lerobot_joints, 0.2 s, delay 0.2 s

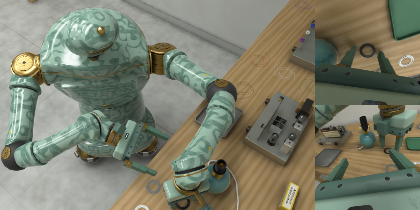R joints 104 9 -63 111 -152 63 17, 589 175 82, 40 87 -28, 91 -42 0, 110. L joints 140 31 -97 68 146 -123 90, 711 231 19, 1 1 -100, 18 -98 0, 58. Torso joints 13. Camera 980 116 839, -60 8 -80, 13 99 1
{"right_j1.pos": 103.9, "right_j2.pos": 8.8, "right_j3.pos": -63.0, "right_j4.pos": 110.7, "right_j5.pos": -152.4, "right_j6.pos": 62.7, "right_j7.pos": 16.9, "right_grip.pos": 100, "left_j1.pos": 139.6, "left_j2.pos": 31.2, "left_j3.pos": -96.7, "left_j4.pos": 68.3, "left_j5.pos": 146.2, "left_j6.pos": -123.0, "left_j7.pos": 90.4, "left_grip.pos": 53, "t1.pos": 13.4}

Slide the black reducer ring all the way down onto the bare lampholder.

{"right_j1.pos": 103.6, "right_j2.pos": 6.0, "right_j3.pos": -63.6, "right_j4.pos": 105.6, "right_j5.pos": -152.1, "right_j6.pos": 60.2, "right_j7.pos": 15.4, "right_grip.pos": 100, "left_j1.pos": 139.6, "left_j2.pos": 31.2, "left_j3.pos": -96.7, "left_j4.pos": 68.3, "left_j5.pos": 146.2, "left_j6.pos": -123.0, "left_j7.pos": 90.5, "left_grip.pos": 53, "t1.pos": 13.5}
